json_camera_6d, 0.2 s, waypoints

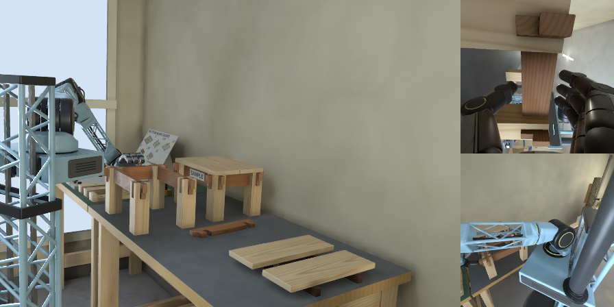R -428 84 1975, 53 13 -83, 5 -99 -13, 78, tips 0 -52 176, 30 50 178, 0 49 178, -30 49 178. Base. Camera 565, 5 -99 -15
{"arm": {"position": [-0.428, 0.084, 1.975], "rotation": [0.844, -0.029, 0.535, 0.048, -0.990, -0.129], "gripper": 0.078, "thumb": [0.000, -0.052, 0.176], "index": [0.030, 0.050, 0.178], "middle": [0.000, 0.049, 0.178], "ring": [-0.030, 0.049, 0.178]}, "base": [0.000, 0.000, 0.000]}

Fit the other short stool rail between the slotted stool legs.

{"arm": {"position": [-0.436, 0.080, 1.989], "rotation": [0.841, -0.026, 0.540, 0.056, -0.989, -0.135], "gripper": 0.078, "thumb": [0.000, -0.052, 0.176], "index": [0.030, 0.050, 0.178], "middle": [0.000, 0.050, 0.178], "ring": [-0.030, 0.050, 0.178]}, "base": [0.000, 0.000, 0.001]}
